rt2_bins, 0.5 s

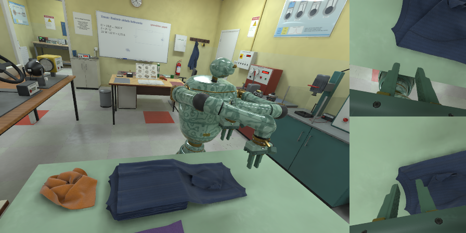R 598 7 993, 11 1 -99, 1 -100 -1, 30. L 362 0 993, 0 0 -100, 2 -100 0, 30. Base. Camera 1043 -555 1459, -87 28 -41, 25 96 13

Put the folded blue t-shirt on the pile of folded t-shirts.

0 124 137 101 124 128 128 161 130 137 100 125 129 128 161 128 128 128
